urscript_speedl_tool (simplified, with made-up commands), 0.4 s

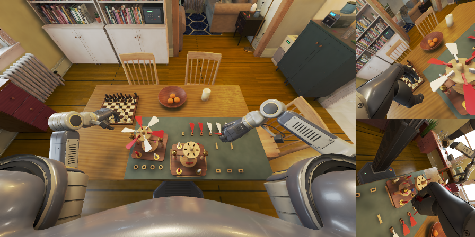R 243 557 233, -2 97 23, -87 10 -48, 0, tips 22 57 119, 18 68 129, 4 47 118, -10 43 55, -22 42 50. L -341 554 312, 0 100 0, -18 0 -98, 36, tips 15 -21 125, 24 -72 126, 6 -72 125, -10 -40 66, -21 -39 60. Base. Head 0 58. Camera 872, 0 85 53, 100 0 0

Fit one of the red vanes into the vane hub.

right: speedl(in_tool([0.094, -0.119, 0.044, 0.03, 0.01, 0.18]), a=5)
right: rq_move(255)
right: set_thumb([0.000, 0.000, 0.000])
right: set_index([0.000, 0.000, 0.000])
right: set_middle([0.000, 0.000, 0.000])
right: set_ring([0.000, 0.000, 0.000])
right: set_little([0.000, 0.000, 0.000])
left: speedl(in_tool([0.001, 0.000, 0.000, 0.00, 0.00, 0.00]), a=5)
left: rq_move(159)
left: set_thumb([0.000, 0.000, 0.000])
left: set_index([0.000, 0.000, 0.000])
left: set_middle([0.000, 0.000, 0.000])
left: set_ring([0.000, 0.000, 0.000])
left: set_little([0.000, 0.000, 0.000])
set_base([0.000, 0.000, 0.000])
set_head([0.00, 0.00])
